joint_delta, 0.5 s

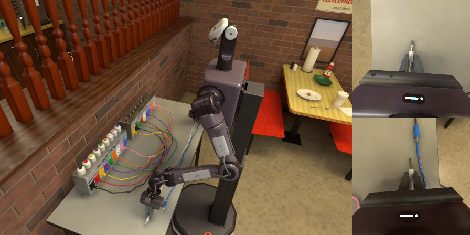R joints -40 37 -6 109 -3 -72 120, 230 -403 795, 1 -43 -90, -100 -2 0, 13. L joints -36 13 14 103 15 -66 70, 240 476 795, 1 43 -91, 100 -3 0, 13. Torso joints 861. Base. Camera -48 1010 1878, 24 -76 -60, -94 -34 5

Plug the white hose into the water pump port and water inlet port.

R488512531557460487453487 L485519494572478467463487 B500500500
